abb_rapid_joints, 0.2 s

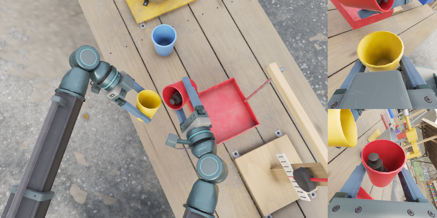R joints 0 112 134 64 -41 50, 879 -35 211, 76 59 -29, 51 -25 83, 61. L joints 4 183 217 53 -103 -69, 808 35 141, -17 -80 -58, -90 -10 41, 63. Torso joints 451. Camera 654 -69 939, 21 8 -97, 34 -94 0
T_ROB_R: MoveAbsJ [0.4,112.0,134.4,64.4,-41.1,50.3], vmax, fine, tool0;
T_ROB_R: g_MoveTo 61.4;
T_ROB_L: MoveAbsJ [3.9,182.7,217.0,53.4,-103.1,-69.1], vmax, fine, tool0;
T_ROB_L: g_MoveTo 62.8;
Set_torso [451.4];

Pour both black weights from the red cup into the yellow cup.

T_ROB_R: MoveAbsJ [0.6,118.8,141.1,65.5,-44.4,41.0], vmax, fine, tool0;
T_ROB_R: g_MoveTo 53.9;
T_ROB_L: MoveAbsJ [3.1,182.9,217.1,53.3,-105.0,-67.7], vmax, fine, tool0;
T_ROB_L: g_MoveTo 55.4;
